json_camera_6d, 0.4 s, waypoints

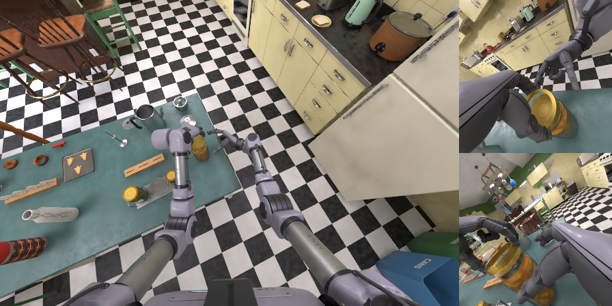R -93 -57 815, -92 33 18, -26 -90 35, 96, tips 15 -12 123, 26 106 124, 5 106 125, -11 40 66, -27 38 59. L -166 -55 765, 0 36 93, -52 79 -31, 79, tips 15 1 124, 25 -93 125, 5 -93 125, -12 -43 56, -28 -40 51. Base. Camera 888, 0 -37 -93
{"right": {"position": [-0.093, -0.057, 0.815], "rotation": [-0.281, -0.278, -0.919, -0.256, -0.901, 0.351], "gripper": 0.096, "thumb": [0.015, -0.012, 0.123], "index": [0.026, 0.106, 0.124], "middle": [0.005, 0.106, 0.125], "ring": [-0.011, 0.040, 0.066], "little": [-0.027, 0.038, 0.059]}, "left": {"position": [-0.166, -0.055, 0.765], "rotation": [0.853, 0.485, -0.191, -0.522, 0.795, -0.310], "gripper": 0.079, "thumb": [0.015, 0.001, 0.124], "index": [0.025, -0.093, 0.125], "middle": [0.005, -0.093, 0.125], "ring": [-0.012, -0.043, 0.056], "little": [-0.028, -0.040, 0.051]}, "base": [0.000, 0.000, 0.000]}

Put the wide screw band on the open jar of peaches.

{"right": {"position": [-0.098, -0.053, 0.821], "rotation": [-0.286, -0.280, -0.916, -0.253, -0.900, 0.354], "gripper": 0.096, "thumb": [0.015, -0.012, 0.123], "index": [0.026, 0.106, 0.124], "middle": [0.005, 0.107, 0.125], "ring": [-0.011, 0.040, 0.065], "little": [-0.027, 0.038, 0.059]}, "left": {"position": [-0.165, -0.055, 0.765], "rotation": [0.853, 0.485, -0.192, -0.522, 0.795, -0.309], "gripper": 0.064, "thumb": [0.017, -0.023, 0.124], "index": [0.024, -0.080, 0.125], "middle": [0.005, -0.082, 0.124], "ring": [-0.012, -0.043, 0.056], "little": [-0.028, -0.041, 0.051]}, "base": [0.000, 0.000, 0.000]}
